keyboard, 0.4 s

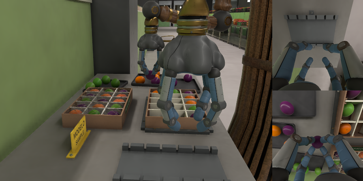R 69 257 1218, 0 100 1, -76 1 -65, 31, tips 0 -26 178, 25 0 178, 0 25 178, -26 0 178. L 111 215 514, 0 100 0, 77 0 64, 55, tips 0 37 179, 37 0 179, 0 -37 178, -37 0 179. Camera 1195, 0 28 96, 100 0 0

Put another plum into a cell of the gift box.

R> d9 s95 x15
